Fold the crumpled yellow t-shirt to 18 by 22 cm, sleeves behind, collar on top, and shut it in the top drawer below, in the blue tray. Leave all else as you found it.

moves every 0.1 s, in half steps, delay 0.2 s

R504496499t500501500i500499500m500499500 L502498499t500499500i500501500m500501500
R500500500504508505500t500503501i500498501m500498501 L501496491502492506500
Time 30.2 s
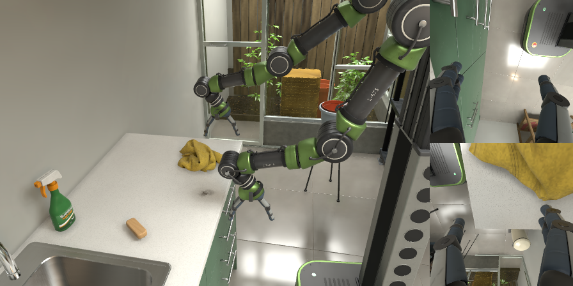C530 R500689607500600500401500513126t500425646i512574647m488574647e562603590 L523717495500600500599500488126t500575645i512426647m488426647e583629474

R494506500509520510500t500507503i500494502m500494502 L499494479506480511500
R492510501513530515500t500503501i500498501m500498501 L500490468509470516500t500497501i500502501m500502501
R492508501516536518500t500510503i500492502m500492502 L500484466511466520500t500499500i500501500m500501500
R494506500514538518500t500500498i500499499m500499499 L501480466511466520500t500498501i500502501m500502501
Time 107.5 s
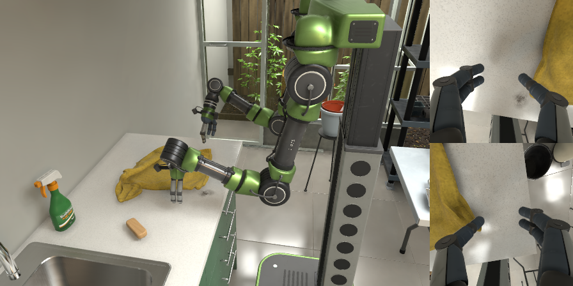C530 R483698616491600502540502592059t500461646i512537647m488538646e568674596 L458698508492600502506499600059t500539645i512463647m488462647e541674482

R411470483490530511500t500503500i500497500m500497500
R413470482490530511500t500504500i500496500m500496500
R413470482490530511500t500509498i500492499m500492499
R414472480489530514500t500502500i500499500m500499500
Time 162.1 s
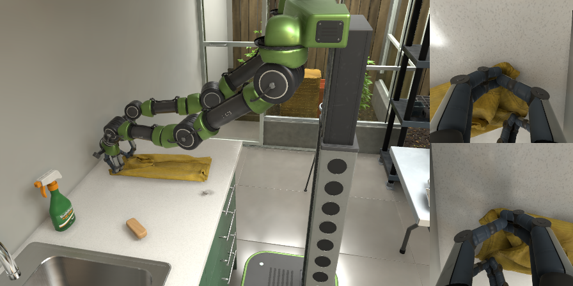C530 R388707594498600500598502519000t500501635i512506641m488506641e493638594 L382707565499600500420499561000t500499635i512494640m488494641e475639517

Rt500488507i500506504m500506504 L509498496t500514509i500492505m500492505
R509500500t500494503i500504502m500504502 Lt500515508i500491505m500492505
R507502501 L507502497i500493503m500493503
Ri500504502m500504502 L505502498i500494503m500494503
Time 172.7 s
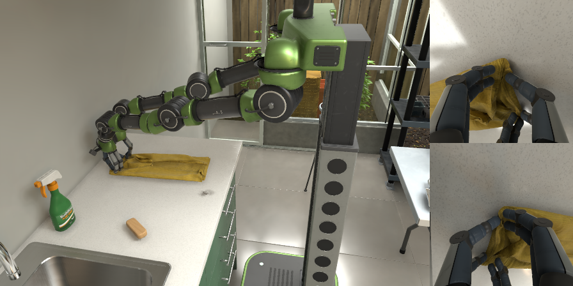C530 R387707593516599503597484520006t500488642i512511644m488511644e479627593 L382707567514598488424518562019t500516644i512481646m488480646e462624525

Rt500494502i500507502m500507502e498494501 Lt500510503
Rt500494501i500504501m500503500 L511506495t500510503
Rt500494502m500501500 Lt500510503
Rt500494502i500501500 Lt500510503
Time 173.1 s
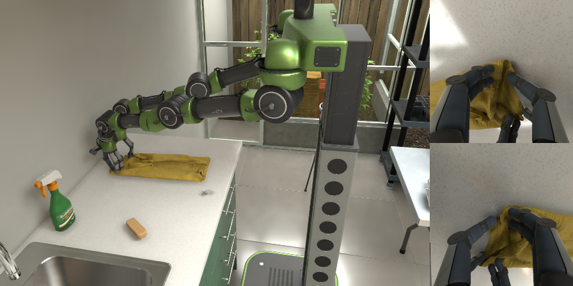C530 R387707594516599503597483520021t500482644i512520647m488520647e479627593 L382706567514598488424519562022t500519645i512480647m488480647e462622526

Rt500497502i500498500m500498500 Lt500506503i500502500m500502500
Rt500502500i500496499m500496499 Lt500498500i500503499m500503499
R509504500t500510496i500490497m500491497 Lt500492497i500507498m500507498e503524497
R509504500t500516493i500486495m500487495 L510508493t500488495i500510497m500510497
Rt500512495i500490497m500490497 L512504492499500498500t500492497i500506498m500507498
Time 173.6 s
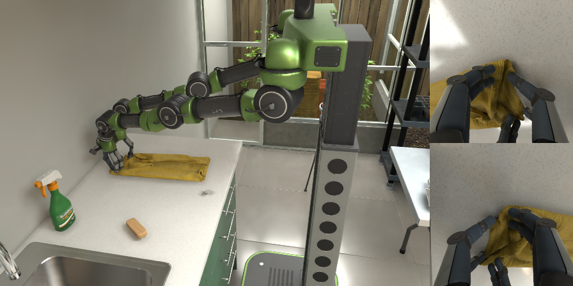C530 R387706594516599503597484520020t500481645i512519646m488518646e479626593 L382706567514598488424519562019t500518645i512482646m488482646e462622525

Rt500504499i500496499m500496499 Lt500498500m500503499
Rt500498502i500500501m500500501 Lt500502502i500499501m500500501
Rt500497503i500502502m500501502 Lt500503502m500498501
Rt500497503m500502502 Lt500503502i500498502
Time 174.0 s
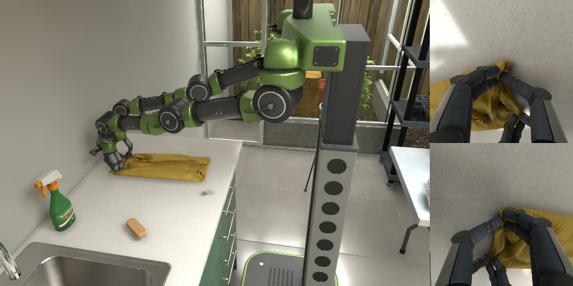C530 R387707594516599503597483520001t500492641i512510644m488510644e480629593 L382707567515598487424520562004t500510642i512488644m488488644e463626525

Rm500501501 Lt500501501i500500501m500501500
Rt500499501 Li500501500
R511500500t500503499i500497499m500497499 Lt500495498i500505498m500506498
Rt500504499i500496499m500495499 Lt500489495i500510496m500510496
R512500501t500510496i500491497m500490497 Lt500482490i500516493m500516493e495488502
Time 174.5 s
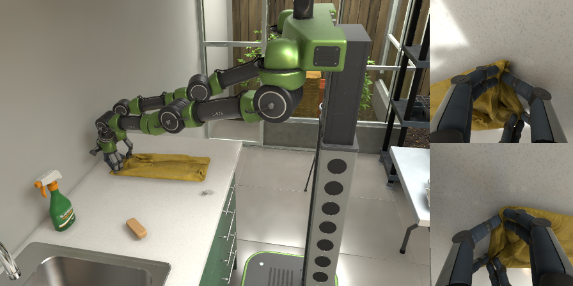C530 R387707594516599503597483520004t500490643i512511645m488511645e480629593 L382707566515598487424520562006t500511643i512487645m488488645e463626525

Rt500515492i500487495m500487494 Lt500482490i500516493m500516493e491476504
Rt500513493m500488495 Li500514494m500514494
Rt500511495i500491497m500490496 Lt500485492
Rt500509496i500493497m500492497 Lt500486493i500512495m500512495
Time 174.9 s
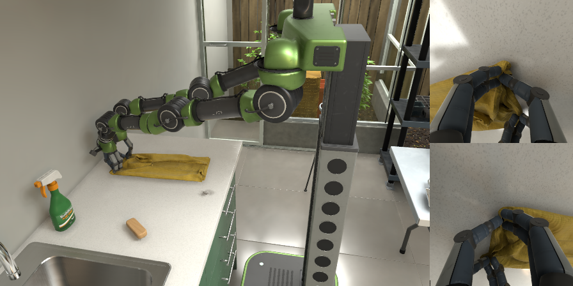C530 R388707594516599503597483520000t500494642i512507644m488507644e481632593 L382707566515598487424520562000t500505641i512492644m488492644e462625525

Ri500492497 Li500513494m500513494
Rt500518489i500485493m500485492 Lt500480488i500517491m500517491
R509498500t500523486i500481491m500481490 Li500518491m500518491e501516497
hold
Rt500523486 Lt500480488
hold
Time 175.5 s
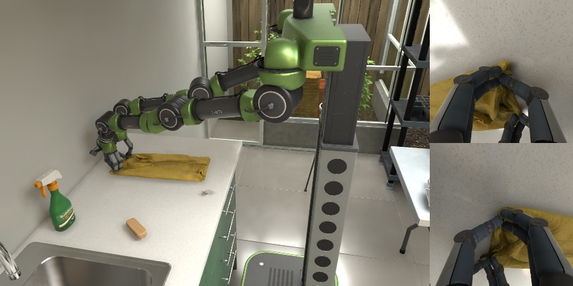C530 R388707594516599503597483520000t500494642i512506644m488507644e481633593 L382707566515598487424520562000t500505641i512492644m488492644e462624525

hold
Li500518491
hold
Lm500519491
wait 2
R509494500500500504500 L505494498504500505500
R513488500499500512500 L514488496509500509500
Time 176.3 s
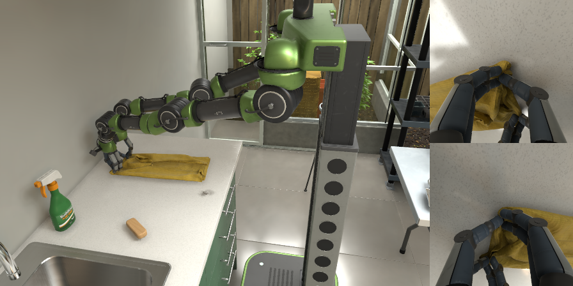C530 R388707594516599503597483520000t500494642i512506644m488506644e482634593 L382707566515598487424520562000t500505641i512493644m488493644e463626525

R517484499496498515500 L519484494510500513500t500479487
R519478498497498517500 L523478492510500513500
R519478498497498517500 L519478494510500513500
R520480500497498517500 L517480494511500515500
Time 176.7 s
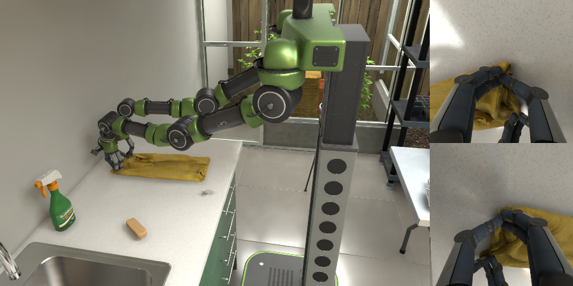C530 R389705594510599502597490520000t500494642i512506644m488506644e487644594 L384706566510599492424513563000t500504641i512493644m488493644e469642522

R523478498495496518500 L521478493511502515500
R531476497496494520500 L529474491514504516500
R540474495496492520500m500481491 L537472490514506516500
R542472496494492520500 L542472490514508516500
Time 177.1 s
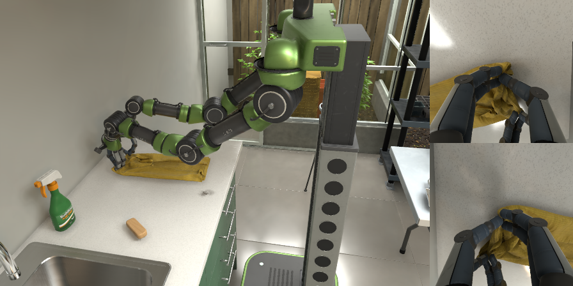C530 R392702593499600500597501522000t500494642i512506644m488506644e495656594 L386702565502600499423502564000t500504641i512493644m488493644e476655518

R544472495494492520500 L542470490514508516500
R540474497495494518500i500482490 L538472492513508514500
R530482498497496512500m500481490 L528482494
L514490498504502505500
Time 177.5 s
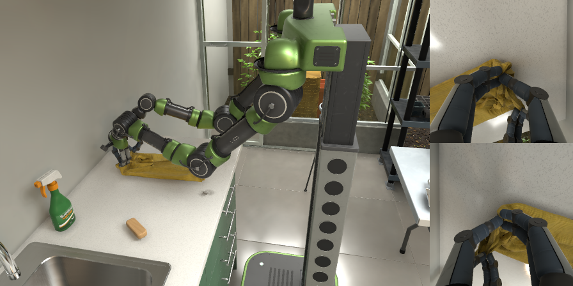C530 R399697592487599497595514527000t500494642i512506644m488506644e505667595 L393697564492599507427489567000t500504641i512493644m488493644e485666512

hold
L502500499
hold
hold
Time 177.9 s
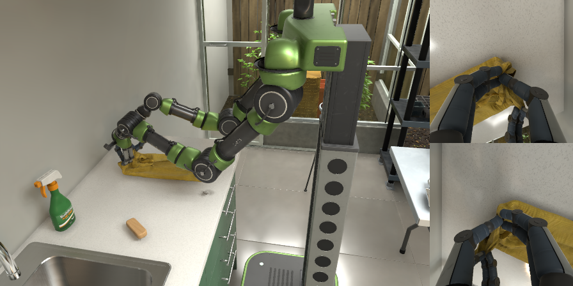C530 R401696592483598495594518528000t500494642i512506644m488506644e510671595 L395695564489599510428485568000t500504641i512493644m488493644e489669510

hold
R502498499
R499500498
hold
hold
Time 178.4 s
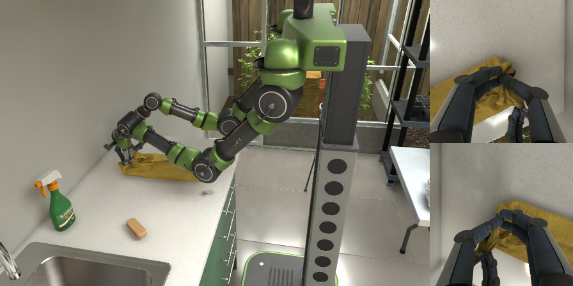C530 R401696592483598495594518528000t500494642i512506644m488506644e510670595 L395696563489599510428485568000t500504641i512493644m488493644e489670510

hold
hold
R514486498499498503500 L514488498501502502500
R527476497498498505500 L526478495503502503500
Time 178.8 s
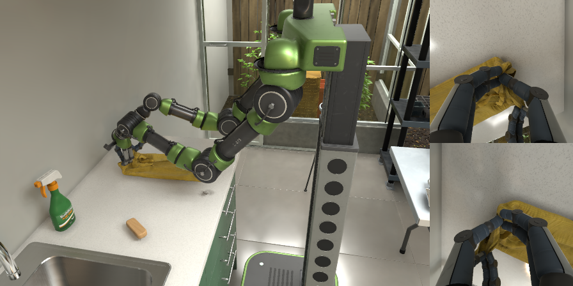C530 R401696592483598495594518528000t500494642i512506644m488506644e510670595 L395696563489599510428485568000t500504641i512493644m488493644e489670510

R538470496496496506500 L536470492504504505500
R541470494496496506500 L541470493507504506500
R541470494497496508500 L542470492507504506500i500518491
R543472494497498508500 L544472491507504506500
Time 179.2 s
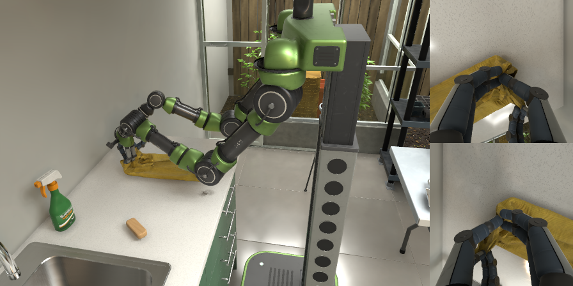C530 R405692591480598494593521529000t500494642i512506644m488506644e512672595 L399692563487598512429482568000t500504641i512493644m488493644e491672509

R543472494497498508500 L544472491507504506500
R545472493497496508500 L547474492507504506500
R548474494497496508500 L549474491507504506500
R549474493497496508500 L549474491507504506500
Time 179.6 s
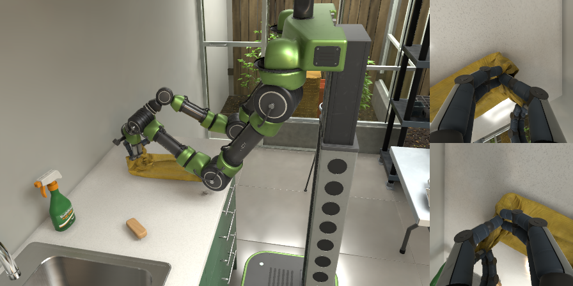C530 R412687590475597492592526530000t500494642i512506644m488506644e518677595 L406687561484597517432476569000t500504641i512493644m488493644e496676507

R549476493497496508500 L550476490507504506500
R551478492496496506500 L550478490507504506500
R551480492497496508500 L552480489507504506500
R551482492495496509500 L552482489508504507500
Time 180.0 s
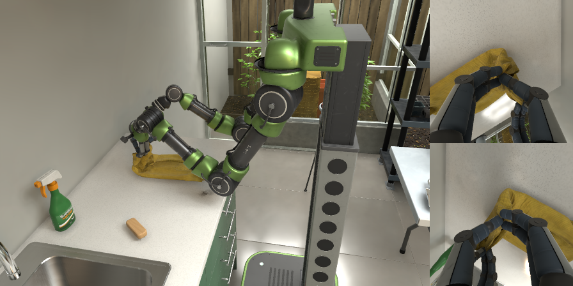C530 R420683589471595489590531532000t500494642i512506644m488506644e525680595 L414683560481596522434471570000t500504641i512493644m488493644e502680504

R553484491495496509500 L552484489508504507500
R553486491495496509500 L553486491510506507500
R553488491495496509500 L555490490510506507500
R553492491495496509500 L554494489508504507500
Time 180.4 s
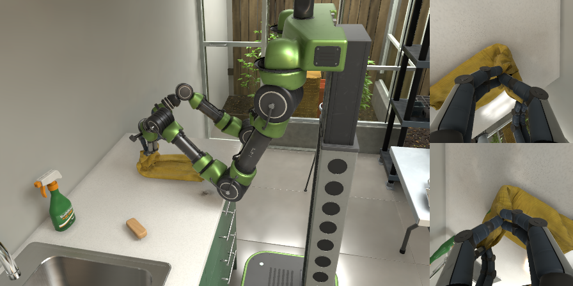C530 R429680587466593486587537533000t500494642i512506644m488506644e533684595 L423680558477594527438465570000t500504641i512493644m488493644e510684501

R554496493495496509500 L554498489508504507500
R553500491497496508500 L553500491507504506500
R554502493497496508500 L553502491507506506500
R553506491495496509500 L552506489508506507500
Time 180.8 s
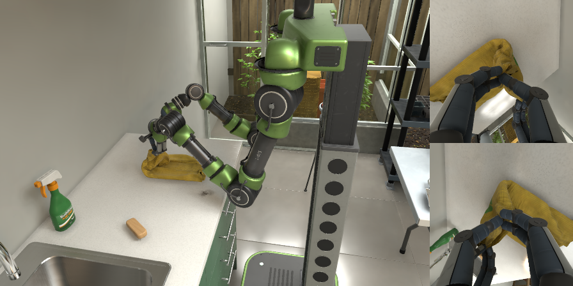C530 R438679586461591483584542534000t500494642i512506644m488506644e542687594 L432679557474591532441459569000t500504641i512493644m488493644e518687496

R551508492496496511500 L552510489510506507500
R551512492496496511500 L552512489510504507500
R551514492497496508500 L550514490508504507500
R549516493497496508500 L550516490507504506500
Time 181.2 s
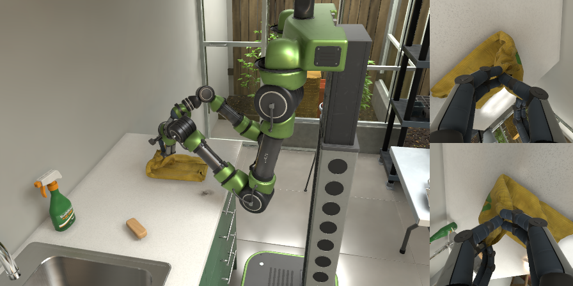C530 R446680584456588480581548535000t500494642i512506644m488506644e553690593 L441680555472588538445453569000t500504641i512493644m488493644e528690491

R549518493497496508500 L549518491507504506500
R547520492495496509500 L547520492507504506500
R547522492495496509500 L547522492507504506500
R545522493497496508500 L547524492507504506500
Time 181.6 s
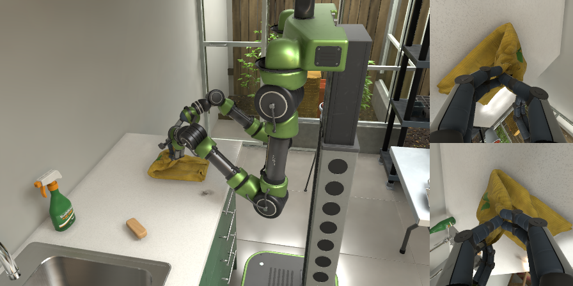C530 R455683583453585477577552536000t500494642i512506644m488506644e566691592 L450683553469585542449448568000t500504641i512493644m488493644e540691486

R543524494497496508500 L544526491507504506500
R541524494496496506500 L542526492507504506500
R541526494496496506500 L541524493507504506500
R539524493496498506500 L539524493507504506500
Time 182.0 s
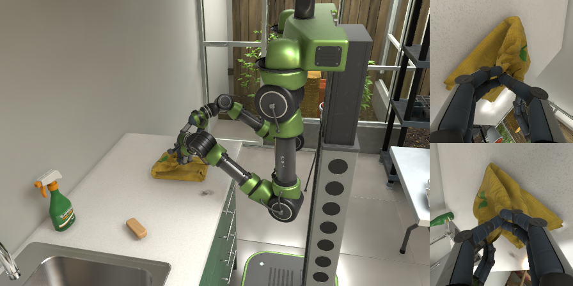C530 R462687581449582474574557536000t500494642i512506644m488506644e578690590 L457688552467582546452443567000t500504641i512493644m488493644e551691480

R537524494496498506500 L536524492507504506500
R535524495498498505500 L534526493
R532524494500498504500 L532524494503502503500
R531522495 L531524495
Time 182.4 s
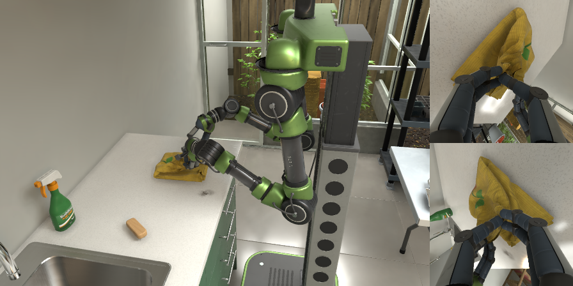C530 R469691580447580472571560536000t500494642i512506644m488506644e589689588 L464692551466579551456439566000t500504641i512493644m488493644e561689475

R529522496 L529522496
R524518496 L524520496
R516514497 L518514496
R508506499
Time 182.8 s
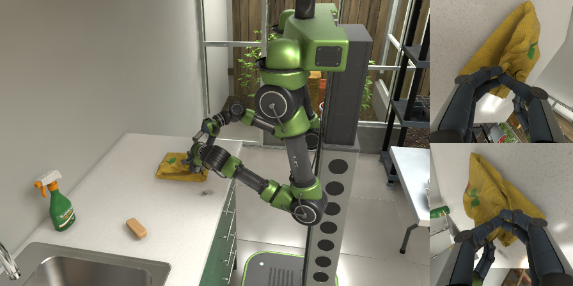C530 R474695579445579472570562537000t500494642i512506644m488506644e597686586 L469696550466578552457438565000t500504641i512493644m488493644e568686471

hold
hold
hold
hold
L500498500
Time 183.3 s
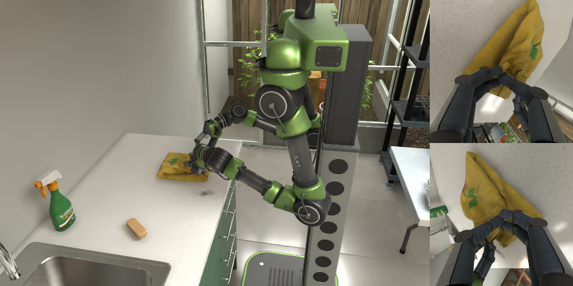C530 R475697579445579472570562537000t500494642i512506644m488506644e600685586 L470698550466578552457438565000t500504641i512493644m488493644e570685469

R500500500 L498500501
hold
hold
hold
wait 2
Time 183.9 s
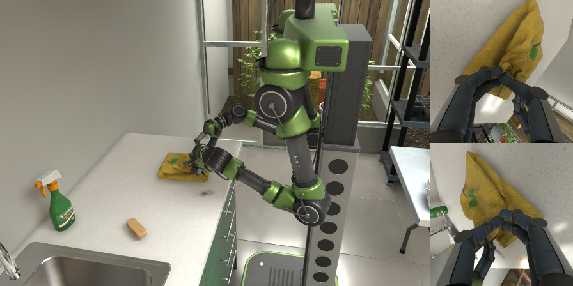C530 R475697579445579472570562537000t500494642i512506644m488506644e600685586 L470698550466578552457438565000t500504641i512493644m488493644e570686469

R505504498 L506502499
R508510499498500501500 L510506498
R512512497 L512508497
R513514499 L511508495
R512514497 L511508495
R510514498 L511508495
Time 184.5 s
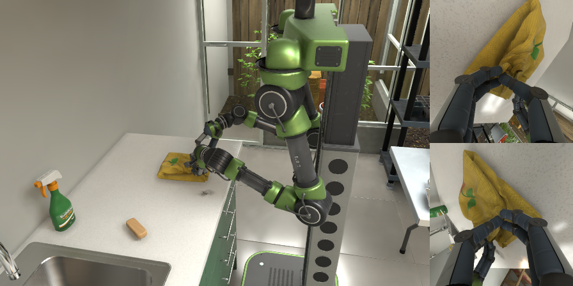C530 R476698579445579471570562536000t500494642i512506644m488506644e601685586 L471699550465578552457438565000t500504641i512493644m488493644e571685468

R508508499 L510506498
hold
hold
hold
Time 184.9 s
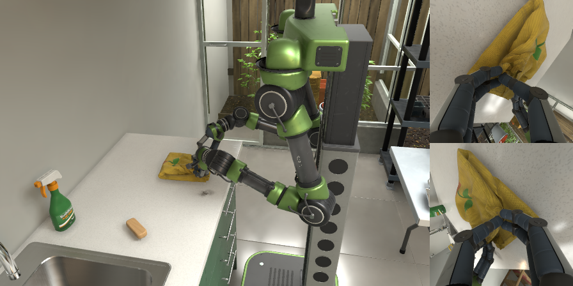C530 R478701578445578471570562536000t500494642i512506644m488506644e604684585 L473700549466578552457438565000t500504641i512493644m488493644e573684467

R500500500
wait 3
Ri500482491m500482491 Lt500483490i500516492m500516492
Rt500515493i500489495m500489495 Lt500488494i500511495m500512495
R500498500t500499500i500501500m500501500 L500498500t500490496i500509496m500510496
Rt500491503i500507502m500508502 Lt500496499i500505498m500505498
R502496499t500490503i500508502m500509502 L500496500t500505503i500497501m500497501
Rt500490503i500508502m500508502 Lt500511504i500493502m500493502
Rt500496501i500503501m500503501 Lt500511504i500493502m500493502
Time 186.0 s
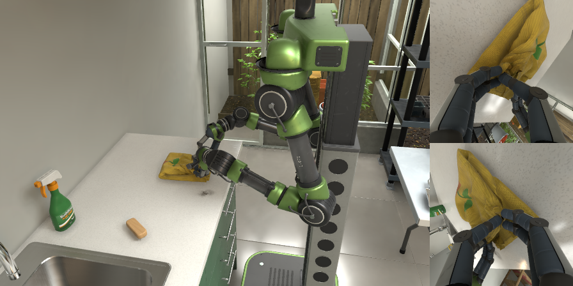C530 R478701578445578471569562536003t500490644i512509645m488510645e604684585 L473700549466578552457438565000t500504642i512493645m488493645e573684467

Rt500500501 Lt500508502
R500500500t500498500i500503500m500502500 Lt500506500i500495500m500495500
hold
R500498500 L502498499t500502500
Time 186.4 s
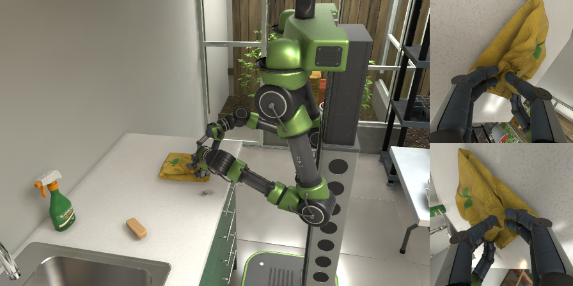C530 R478700578445578471569562536013t500484646i512514647m488515647e604684585 L473700549466578552457438565012t500515646i512486647m488486647e573684467

Ri500501500
Rt500497500i500503500m500504500 Lt500503500i500496500m500496500
R504498500 L504498498t500503500
R507496501t500497500i500503500 L506496495t500503500
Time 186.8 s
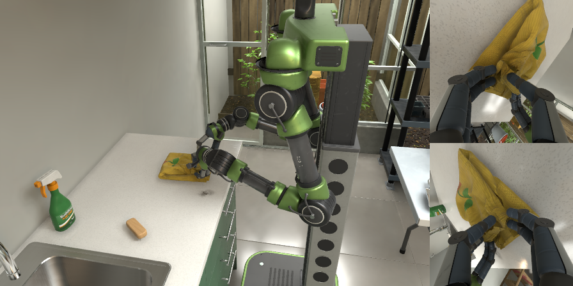C530 R478700578445578471569562536018t500482645i512517647m488517647e604684585 L473700549466578552457438565018t500518645i512483646m488483646e573684467

R512496503m500502500 L510496493
R519494502t500498500i500502500m500502500 L515494489t500502500i500498500m500498500
R524494504 L520494486
R527492505t500498500i500502500m500502500 L523492483t500502500m500498500
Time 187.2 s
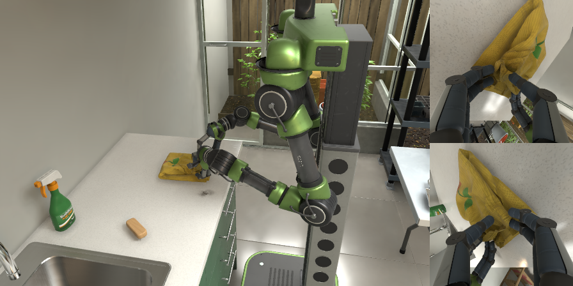C530 R479700579445578471569562536025t500479646i512520647m488520647e605684585 L474699548466578552457438565025t500521645i512480646m488480646e574684467

R527492505 L523492483t500501500
R527492505i500502500 L521492484t500501500i500499500
R524490509t500499500i500501500m500501500 L517490484t500501500m500499500
R519488513501500497500t500498500i500502500m500502500 L511488480497500499500t500502500i500498500m500498500
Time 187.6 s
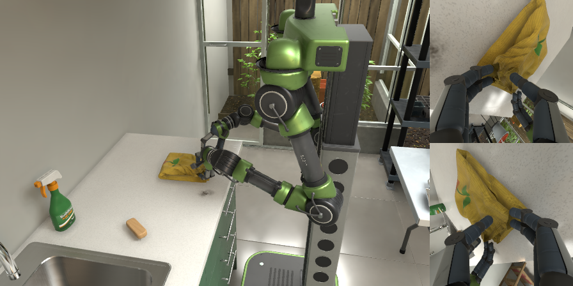C530 R484698579445578471570562536028t500477646i512522647m488522647e608682582 L478698545466578552457438565028t500523645i512478646m488478647e578682465

R509484520504498494500i500501500 L501484478494502496500
R498478525507496490500i500502500 L490480478490504493500i500498500m500498500
R488472532508494488500t500499500 L478476477488506492500t500501500
R483472536507494486500t500499500i500502500m500502500 L471474476487506491500t500501500i500498500m500499500
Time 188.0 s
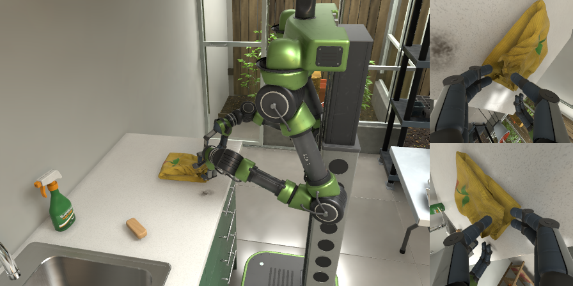C530 R487696582447580472570560538032t500475646i512524647m488524647e609681579 L479695542467580550456440567032t500525646i512477646m488476647e582680466

R481472540507494486500t500499500 L465474472487506491500t500501500m500499500
R475474542509494485500t500498500 L461476472487506491500t500502500i500498500m500498500
R468478545510492484500i500501500 L454478471484506490500
R461482549511490482500t500498500i500502500m500502500 L445482470482508490500t500502500i500498500m500498500
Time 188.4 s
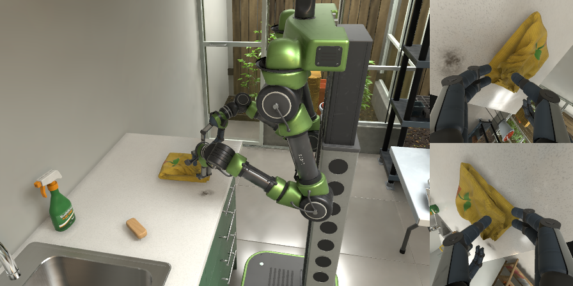C530 R484691588454585473573553543035t500474646i512525647m488525647e598686580 L474691537473585545456447573034t500526646i512475646m488475647e575685473

R453486552511490482500 L435484468480508489500
R450486554513490481500t500498500i500502500 L430488468480508489500t500502500m500498500
R450488554513488481500t500499500 L429488469479506488500t500501500i500499500m500499500
R455488547512490483500 L437488472480506489500
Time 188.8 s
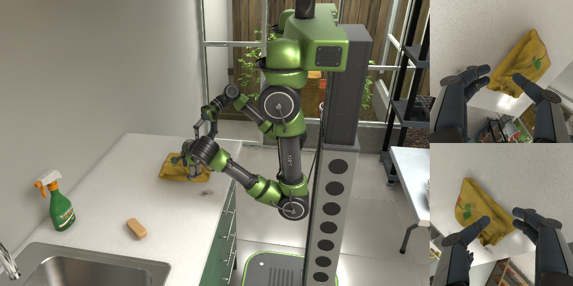C530 R477689597465591477576542550038t500472646i512527647m488527647e579690587 L464688532480591537457458580038t500528646i512473646m488473647e558690481

R470492531508494490500 L460490481
R489494514 L484494490
hold
hold
